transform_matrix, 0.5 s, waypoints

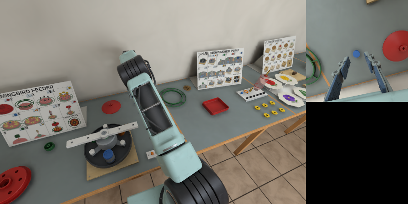R 694 18 103, -2 0 -100, 3 100 0, 49. Base. Camera -3 110 727, 67 -22 -71, -31 -95 0
matrix: -0.999 0.033 -0.019 0.694 0.033 0.999 -0.001 0.018 0.019 -0.002 -1.000 0.103; gripper: 0.049
base: 0.000 0.000 0.000

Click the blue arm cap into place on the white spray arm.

matrix: -1.000 -0.019 -0.010 0.705 -0.019 1.000 0.001 0.011 0.010 0.001 -1.000 0.063
